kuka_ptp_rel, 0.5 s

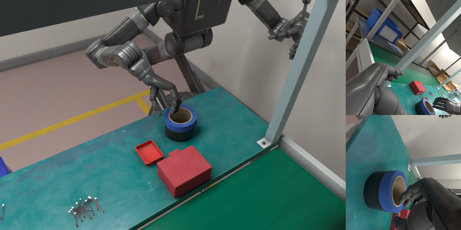R joints -1 58 31 113 84 -69 -74, 459 -445 97, 56 -23 -79, 39 92 0, 27, tips 15 25 124, 21 66 126, 5 67 125, -12 63 120, -28 65 110. L joints 43 36 -24 116 85 -45 58, 491 38 230, -17 -97 -16, -98 18 -4, 96, tips 15 12 123, 21 -106 124, 4 -106 125, -13 -107 122, -28 -104 102. Torso joints 177. Camera 1023 -792 705, -61 40 -68, 54 84 1

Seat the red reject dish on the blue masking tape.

R: PTP_REL {A1 21.08, A2 5.38, A3 -17.96, A4 -32.24, A5 17.83, A6 -9.33, A7 -36.27}
R: GRIP(85.7)
R: SET_thumb({thumb_x -0.2, thumb_y -23.4, thumb_z 0.4})
R: SET_index({index_x 0.0, index_y 24.8, index_z -0.1})
R: SET_middle({middle_x -0.7, middle_y 24.7, middle_z 0.1})
R: SET_ring({ring_x -0.2, ring_y 27.0, ring_z 1.4})
R: SET_little({little_x 0.4, little_y 25.7, little_z -3.5})
L: PTP_REL {A1 -0.04, A2 0.04, A3 0.05, A4 0.03, A5 0.08, A6 0.01, A7 -0.04}
